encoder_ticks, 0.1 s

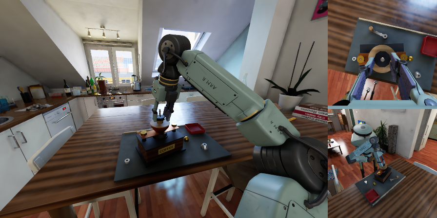R joints 42 116 -46 93 -66 108 27, 647 125 180, 28 24 -93, 65 -76 0, 41. Torso joints 600. Base. Head 13 19. Camera 247 21 352, 92 21 -32, 22 -97 0
2530,3368,1523,3111,1295,3276,2358,41,600,0,0,2048,2195,2264

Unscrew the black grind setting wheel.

2498,3314,1537,3044,1344,3306,2023,37,600,0,0,2048,2195,2264
